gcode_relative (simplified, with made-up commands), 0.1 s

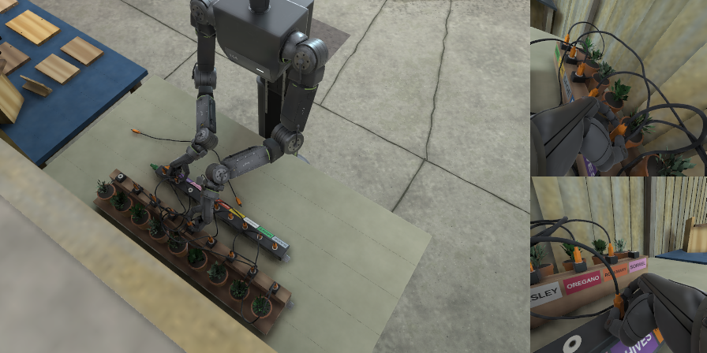R 530 -49 42, 67 33 -66, 57 -80 18, 0, tips 19 31 88, 15 50 91, 5 38 53, -9 36 46, -19 35 42. L 660 138 129, 83 -43 -36, -36 -90 25, 1, tips 12 -30 90, 16 -49 93, 6 -38 52, -9 -37 46, -19 -36 42. Base. Camera 913 634 1314, -41 -29 -87, -58 82 0

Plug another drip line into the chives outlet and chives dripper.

T1 G91 G1 X0.0 Y0.0 Z0.0 A0.0 B0.0 C0.0 S0.0
T2 G91 G1 X-0.2 Y0.0 Z-2.2 A0.0 B0.0 C0.0 S0.0
